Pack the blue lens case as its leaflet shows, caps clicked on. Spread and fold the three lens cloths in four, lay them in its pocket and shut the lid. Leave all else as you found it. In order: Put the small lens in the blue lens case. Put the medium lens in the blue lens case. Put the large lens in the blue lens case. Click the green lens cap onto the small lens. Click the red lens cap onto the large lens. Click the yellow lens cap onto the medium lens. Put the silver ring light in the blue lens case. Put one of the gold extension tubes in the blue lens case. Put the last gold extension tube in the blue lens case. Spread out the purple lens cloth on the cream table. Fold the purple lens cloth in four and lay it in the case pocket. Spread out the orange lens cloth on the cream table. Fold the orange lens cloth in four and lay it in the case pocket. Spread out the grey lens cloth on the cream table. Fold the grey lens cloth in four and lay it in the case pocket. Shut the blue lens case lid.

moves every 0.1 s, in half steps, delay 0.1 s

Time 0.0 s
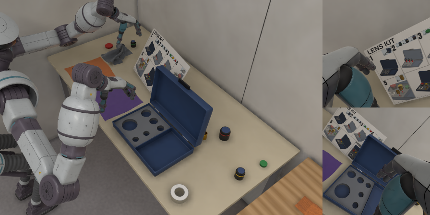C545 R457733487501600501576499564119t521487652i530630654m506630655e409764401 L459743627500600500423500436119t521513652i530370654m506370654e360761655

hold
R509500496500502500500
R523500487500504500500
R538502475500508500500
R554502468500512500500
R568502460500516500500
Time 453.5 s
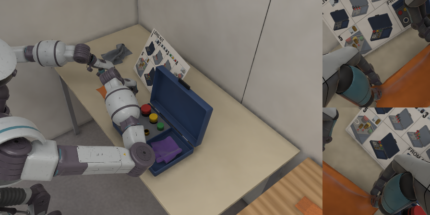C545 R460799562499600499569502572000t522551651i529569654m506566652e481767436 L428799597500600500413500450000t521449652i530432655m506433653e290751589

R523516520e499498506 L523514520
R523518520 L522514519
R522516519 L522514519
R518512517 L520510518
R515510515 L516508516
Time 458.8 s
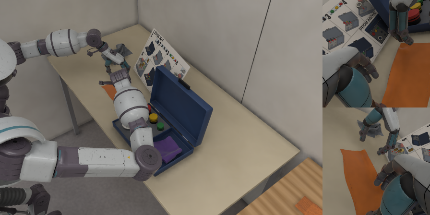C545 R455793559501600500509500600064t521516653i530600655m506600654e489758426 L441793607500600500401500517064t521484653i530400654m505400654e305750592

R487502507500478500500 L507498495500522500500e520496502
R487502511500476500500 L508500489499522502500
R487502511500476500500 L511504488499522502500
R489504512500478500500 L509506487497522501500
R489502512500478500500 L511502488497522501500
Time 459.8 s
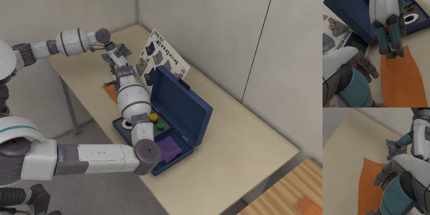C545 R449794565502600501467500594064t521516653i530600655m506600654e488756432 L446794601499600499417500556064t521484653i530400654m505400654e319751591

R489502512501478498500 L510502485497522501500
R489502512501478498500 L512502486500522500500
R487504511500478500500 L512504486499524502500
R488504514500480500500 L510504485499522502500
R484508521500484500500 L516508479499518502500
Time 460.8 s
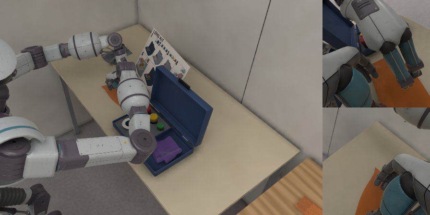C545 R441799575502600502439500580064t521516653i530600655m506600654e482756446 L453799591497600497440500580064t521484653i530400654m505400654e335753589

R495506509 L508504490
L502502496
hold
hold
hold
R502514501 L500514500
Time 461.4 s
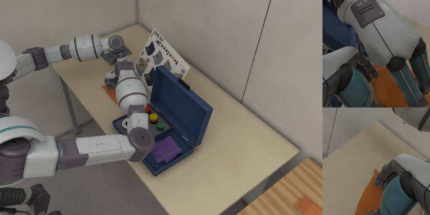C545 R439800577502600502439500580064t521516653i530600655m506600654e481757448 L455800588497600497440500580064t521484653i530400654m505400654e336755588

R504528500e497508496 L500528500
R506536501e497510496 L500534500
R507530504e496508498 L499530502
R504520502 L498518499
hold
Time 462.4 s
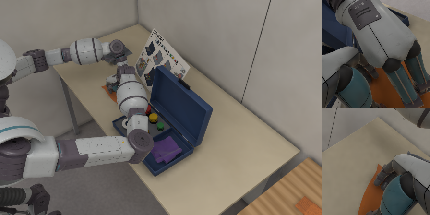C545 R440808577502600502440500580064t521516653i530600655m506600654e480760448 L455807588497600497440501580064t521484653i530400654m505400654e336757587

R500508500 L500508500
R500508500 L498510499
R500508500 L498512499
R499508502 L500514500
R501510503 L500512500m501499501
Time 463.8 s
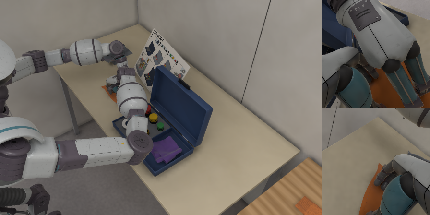C545 R440809577502600503440499580064t521516653i530600655m506600654e479761447 L455808588498600498439501580064t521484654i530400654m506400654e335758587

Lt501499500
hold
Rt500499500
Lt501499499
hold
Rt500503500i500497500m500497500 Lt500497499i500504500m500503500
Rt500506500i500493500m500493500 Lt500494500i500507500m500507500
Rt500510500i500490500m500490500 L499510502t499491500i500510500m500510500
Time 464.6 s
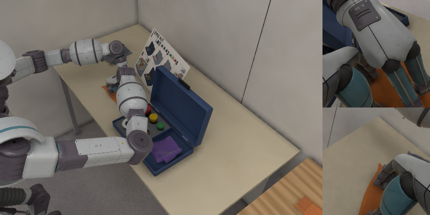C545 R440809577502600503440499580063t521516654i530600655m506600654e479761447 L455808588499600497439501580062t522483653i530400654m506401655e335758587

R500510500t500512500i500488500m500489500 Lt500489500i500511500m500512500
Rt500511500i500488500m500489500 Lt500490500i500511500m500511500
Rt500511500i500495500m500495500 Lt500491500i500505500m500504500
R502510501t501505500i500495500m500496500 Lt500498500i500504500m500504500
Rt501505499 Lt500497500
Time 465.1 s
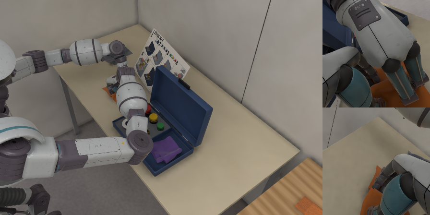C545 R440809577503600503440499580036t521528654i530585655m506584655e479761447 L454808588498600498440500580035t521471653i530416655m506416654e335758587

Rt501507498i500494499m500497499 Lt500497500
Rt502519495i500488497m500493498 Lt500496500
Rt502524493i500484495m500491497 Lt501488497i500508498m500503499
Rt502516496i500490497m500494498 Lt502477494i499516496m500507498
Rt500503500i500498500m500498500 L500510500498500499500t502478494i499515496m500508498
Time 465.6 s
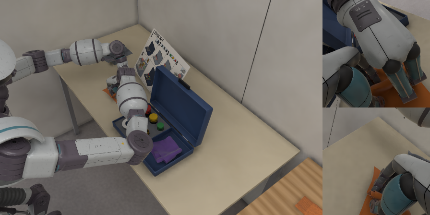C545 R440810577502600503440499580007t522547649i530572652m506577653e479761447 L454808588497600498439500580027t522466653i530419654m506419654e335758587

Rt500496502i500502501 Lt501490497i500507498
Rt500494503i500503502m500501502 Lt500501501i500501500m500502501
Rt500494502m500500501 Lt499504502i500499501m500499502
Rt499494502 Lt499506503i500498502
Ri500502501 Lt499506502m500499502
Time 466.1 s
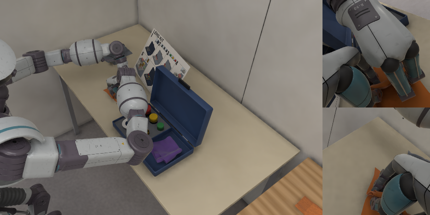C545 R440810577502600503440499580007t522546651i530572653m506576654e479761447 L455809588498600497440501580003t523452650i529430652m506427652e335758587

Rt500495501 Lt499505502
Rt500495501i500502501 Lm500500501
Ri500502501m500500501 Lt500504501i500498501
hold
Rt500497501 Lm500499501
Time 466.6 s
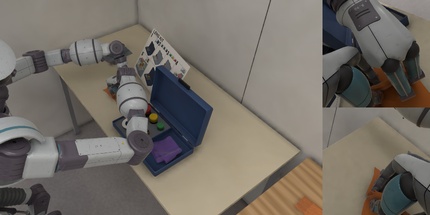C545 R440810577502600503440499580012t522542652i530572653m506575654e479761447 L455808588498600497440501580009t522457652i529428654m506427653e335758587

Ri500503501 Lt499504501
Rt500500501i500501501 Lt500501501i500501500m500500501
Rt501507499i500496499m500497499 Lt500494499i500505499m500502500
Rt501514496i500491497m500494498 Lt501486496i500509497m500504499
Rt502518494i500489496m500493497 Lt502483494i500511496m500506498
Rm500495498
hold
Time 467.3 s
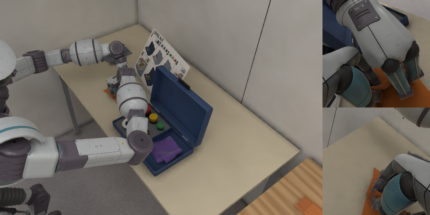C545 R440810577502600503440499580001t522549650i530568652m506571653e479761447 L455809588498600497440501580000t522452651i530433653m506431652e335758587

Ri500492498 Lt501487496i500509497
Rm500496499 Lm500503499
Rt502513496i499491497 Lt501486496
Ri499491497m500495499 Lt501486495i499510496m500504499
Li499511496
Rt502514495 Lt501485495
Rt502515495i500490496m500495498 Lm501504499
R500504500 L502506501
R500498500 L502500501i500512496
R500490500 L500492500m500504498
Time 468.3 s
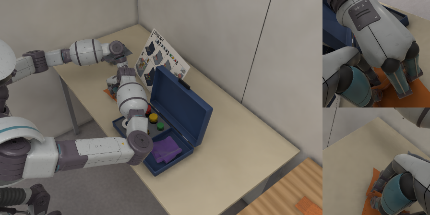C545 R440810577502600503440499580000t522548651i530568653m505570654e479761447 L455808588498600497440501580000t522452652i530432653m506433653e335758587

R500478500 L500478500t501484494
R498468499i499489496m501495498 L500466500m500505498
R496462498 L498462499
R496460498 L498462499
R497460496 L498460499i499512495
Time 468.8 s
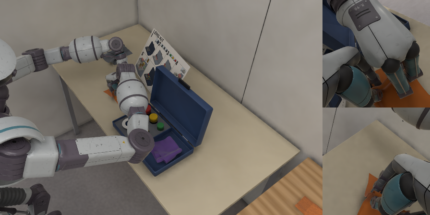C545 R440802577502600503440499580000t522548651i529568653m506569654e480758447 L454801588498600497440501580000t523452652i530432654m506434653e335756588

R497460496m500494498 L497460496t501483494
R496460495 L496460495
R496458495t502516495e510476503 L496460495e498480508
R494460494e511474501 L496460495i499513495
R494460494i500488496 L497458494
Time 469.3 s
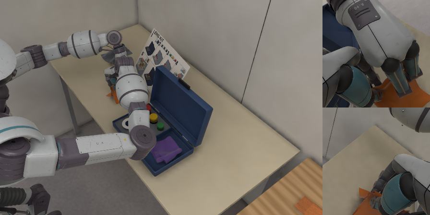C545 R439791576502600503440499580000t521548652i529568654m506569654e482753448 L453790587498600497440501580000t523452652i530432654m506434653e334752589

R495462493t502516494 L494462494
R495460493t502517494m500494497 L494460494
R493462492i500487495m501493497 L494460494
R492460493 L496460495
R494460494 L494462494
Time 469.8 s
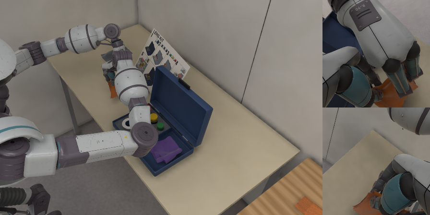C545 R437780574502600503440499580000t522548652i530568654m506569654e484748448 L452779585498600497439501580000t523452652i530432654m506434653e333748591

R494462494m500493497 L495462493
R494468494 L496466495
R496474495 L497474496e497484505
R497480496 L497482496
R497486496 L498488499
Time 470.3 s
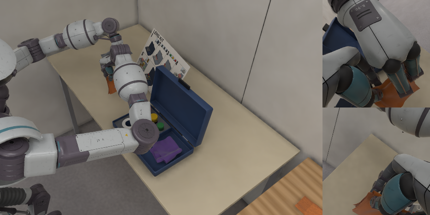C545 R436771573502600503440499580000t522548652i530568654m506569654e486744449 L450770584498600497440501580000t523452652i530432654m506434653e333744592

R498494499 L500494500
R500498500
hold
hold
hold
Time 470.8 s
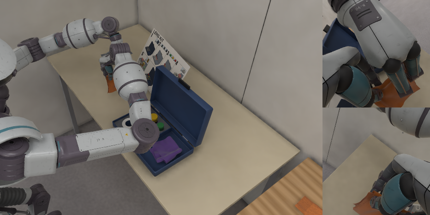C545 R436770573502600503439499580000t522548652i530568654m506569654e486743449 L450769583498600497439501580000t523452652i530432654m506434653e332743593

hold
hold
hold
hold
hold
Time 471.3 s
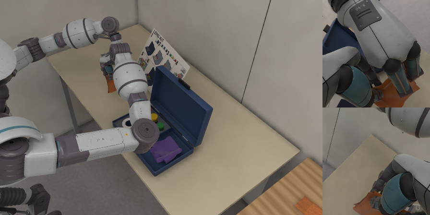C545 R436770573502600503439499580000t522548652i530568654m506569654e486743449 L450769583498600497440501580000t523452652i530432654m506434653e333743593

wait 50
R504496489 L504496489
R508494473 L510494474
R515490456e520492459 L517490457
R520486443 L522486444
R523482433 L525482434
R524486427 L526484428
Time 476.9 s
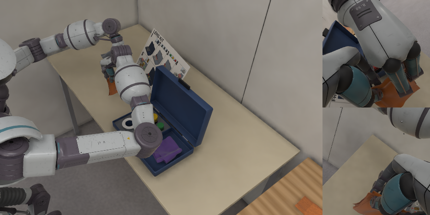C545 R439768565502600504439498580000t522548652i530568654m506569654e490742441 L453767575498600497439501580000t523452652i530432654m506434653e335744592

R527484426 L527484426
R530486425 L530486425e531498494
R531488426 L531490426
R533494427 L533492427
R535496428e515492426 L536496426
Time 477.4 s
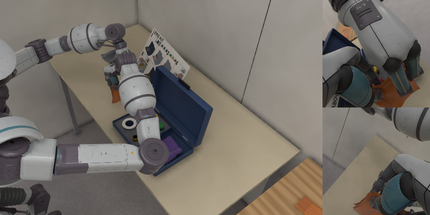C545 R446764545502600504440498580000t522548652i530568654m506569654e495743421 L461763555498600498439500580000t523452652i530432654m506434653e343744590

R537496429e513490423 L539496428
R535496428e509492421 L539498428
R536498426 L538496427
R536498426 L536498426
R537498429 L538498430e547498480
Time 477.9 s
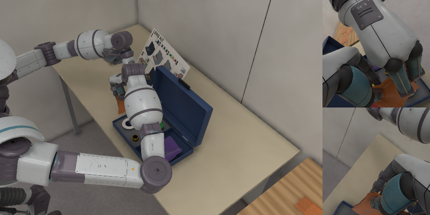C545 R455763527502600504440498580000t522548652i530568654m506569654e498741400 L469762538497600497439500580000t523452652i530432654m506434653e356745586

R538498430 L540500431
R540498431 L540500431
R542502432 L545500431
R544500433 L545500434
R547502435e491482429 L549502436e556494469
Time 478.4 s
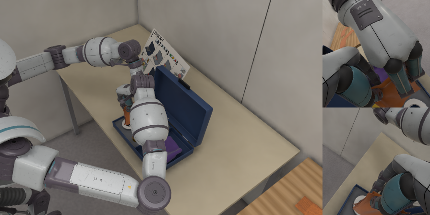C545 R467763506502600504440498580000t522548652i530568654m506569654e497740379 L481762516497600497439500580000t523452652i530432654m506434653e371745579

R549502436e488480430 L551502437e555492466
R549500436e486482433 L551500437e554494464
R549500436e484484437 L550502438e553496461
R549502436e483484439 L550504438e553496458
R551502437e482482442 L551500437e554492456
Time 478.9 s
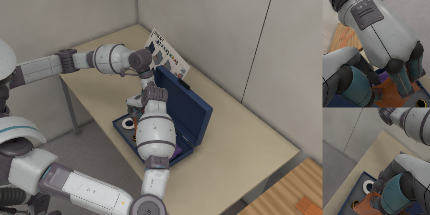C545 R480763488502600504439499580000t522548652i530568654m506569654e493735360 L494762499497600497440500580000t523452652i530432654m506434653e386743569

R551502437499500502500e481482444 L551502437e552492455
R549502436e480482446 L551504437e551492453
R549502436e479480447 L551502437
R549502436 L550500438
R548506437 L548506437
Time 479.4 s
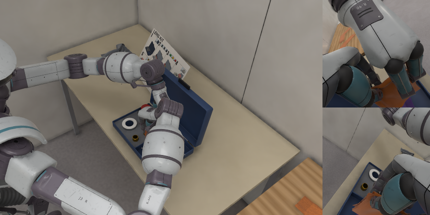C545 R492763473502600504439498580000t522548652i530568654m506569654e488730344 L507763483497600497440500580000t523452652i530432654m506434653e401741556

R548510437 L548510437e542490448
R548514437 L550516438e540470456
R546518441 L546518441e538454464
R539520449 L539520449e531456469
R533518456 L534518459e524464472
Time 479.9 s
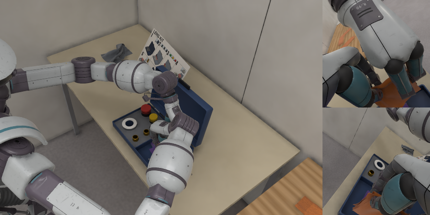C545 R505766455502600503440498580000t522548652i530568654m506569654e482726332 L520765466497600497440500580000t523452652i530432654m506434653e413734542

R523514470 L525514470e519472478
R516510479 L517510482e512482486
R507506488 L508504490e502492496
R502502496
hold
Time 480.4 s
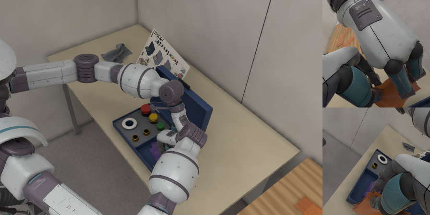C545 R513770446502600503440499580000t522548652i530568654m506569654e479724328 L527769456497600498440500580000t523452652i530432654m506434653e418728537

hold
L501500503
hold
hold
hold
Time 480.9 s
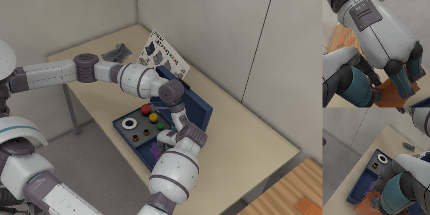C545 R513770446502600503440499580000t522548652i530568654m506569654e479724328 L527769456498600497440501580000t523452652i530432654m506434653e418728537

hold
hold
hold
hold
hold
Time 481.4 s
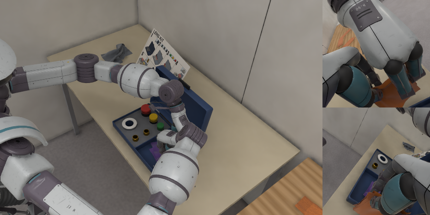C545 R513770446502600503440499580000t522548652i530568654m506569654e479724328 L527769456498600497440501580000t523452652i530432654m506434653e418728537

hold
R502502496 L504502497e501494498
R505506491 L507506492e506486494
R510510485 L512510486e508484489
R512514482 L514516483e509490484
R511520483 L511520483e508492486
R508524489 L509522491e501492494
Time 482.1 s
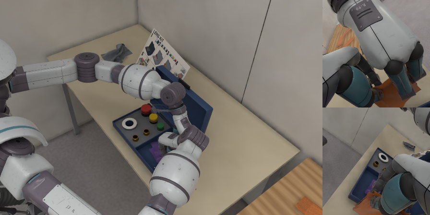C545 R514771444502600503439499580000t522548652i530568654m506569654e478724327 L528771454497600497439501580000t523452652i530432654m506434653e420725534

R501526498 L502526501e498488504
R493526508 L494526511
R487524516 L488522518
R481518522 L483518523
R479512525 L478514527
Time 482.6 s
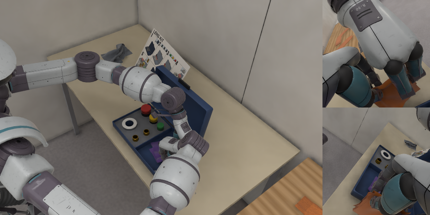C545 R514778444502600503440499580000t522548652i530568654m506569654e478725327 L529778454498600497440501580000t523452652i530432654m506434653e419724535

R477510526 L477512529
R476510528 L479510530
R477510529 L477510529
R478512527 L479512530
R478514527 L479514530
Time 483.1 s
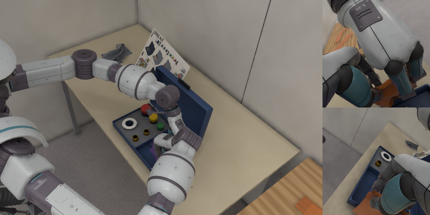C545 R509781451502600503439499580000t522548652i530568654m506569654e480728331 L523781461498600497439501580000t523452652i530432654m506434653e414727543

R477514529 L479516530
R478514527 L479516530
R479516525e507508513 L480516528
R479518525e507506513 L481516526
R481518526 L481520526
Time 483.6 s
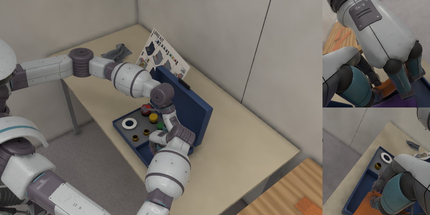C545 R503785458502600503440499580000t522548652i530568654m506569654e482732334 L518784468498600497439501580000t523452652i530432654m506434653e408730550

R479520525 L481522526
R480522523 L481524526
R480522523 L482522524
R480522523 L482522524
R481524522 L482524524
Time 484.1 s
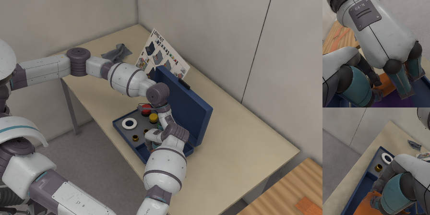C545 R499791465502600503440499580000t522548652i530568654m506569654e484735339 L513790475498600497439501580000t523452652i530432654m506434653e403734556

R481524522 L482524524
R481524522 L482526524
R481526522 L483526523
R481526522 L483524523
R485520519 L484522521e482506515
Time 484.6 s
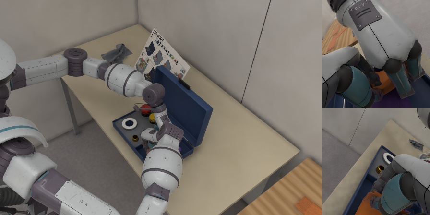C545 R494797471502600503440499580000t522548652i530568654m506569654e485740343 L508796481498600497439501580000t523452652i530432654m506434653e398738560

R487516516 L486518517
R489514512 L491512513
R492510510 L493510508
R495506504
L499502502
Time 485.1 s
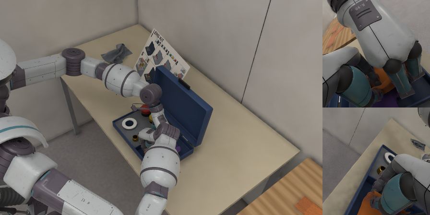C545 R491801475502600503440499580000t522548652i530568654m506569654e485743346 L505800485498600497439501580000t523452652i530432654m506434653e394740563

hold
hold
hold
R499506502 L498506504
R496512503 L497512505
R496510503 L498510504
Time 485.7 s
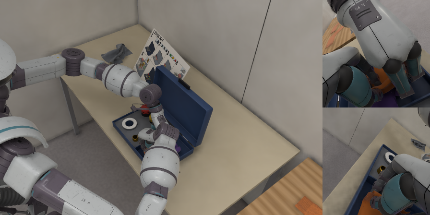C545 R491802475502600503440499580000t522548652i530568654m506569654e485743346 L505801485498600497439501580000t523452652i530432654m506434653e394740564

hold
L500500500
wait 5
Rt501509496i499494497m500499498 Lt500491497i499506498m500498500
Rt500495500i499506500m500508500 Lt499505500i500493500m500489501
Rt500485501i500515500m500515500 Lt499515501i500485500m500483501
Rt500482502i500516501m500515501 Lt499517501i500483500m500484501
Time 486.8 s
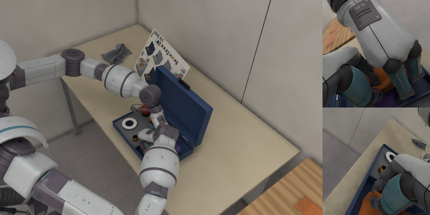C545 R490803475502600503440499580002t522548652i530569654m506571654e485744346 L504802486498600497439501580001t523452652i530432654m506430653e393741564

Rt500487501m500508501 Li500489501m500491501
Rt500495500 Lt500505501
Ri500501500
hold
Ri500499500 Lt500499500
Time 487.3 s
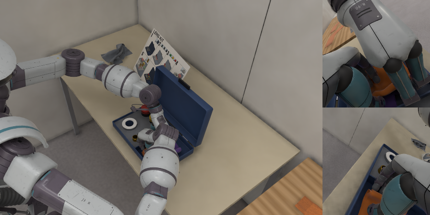C545 R490803475502600503440499580033t522531653i530585654m506584655e485744346 L504802486498600497439501580034t522469654i530415655m506415655e393741564

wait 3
R500492500 L500492500
R499484502e504488500 L499482502
R499472502 L498472504
R498464504 L498464504
R496458503 L498458504e501474507
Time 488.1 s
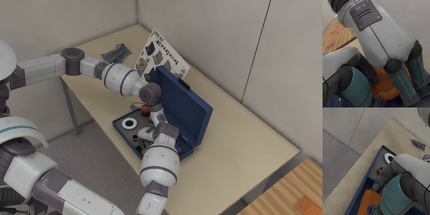C545 R490800475502600503440499580032t522531653i530584654m506584655e486742346 L504799486498600497439501580033t522468653i530415655m506415655e393739564

R497454505 L497454505e500470509
R499452506 L497452505e497472510
R497454505 L497454505e498476508
R497458505 L499460506e499480506
R498466504 L500464504e500482504
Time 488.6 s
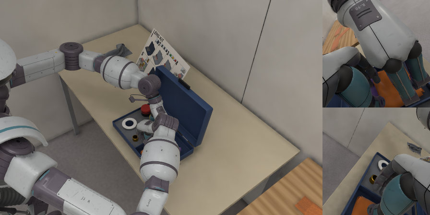C545 R489789477502600503440499580032t522531653i530584654m506584655e487739347 L504788487498600497440501580033t522468653i530415655m506415655e393732567

R498476504 L499474502e501486503
R501482503 L499482502
R499490502 L500492500
R500496500
L500500500
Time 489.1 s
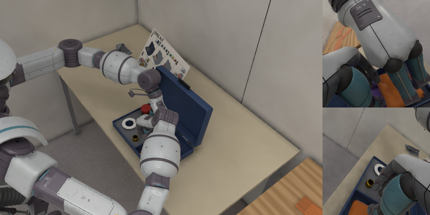C545 R489781478502600503440499580032t522531653i530584654m506584655e488737348 L503780488498600497439501580033t522468653i530415655m506415655e393729567

hold
hold
hold
R496486498 L500488509
R493470496 L497474521
R489460499500494500500 L491466538500494500500
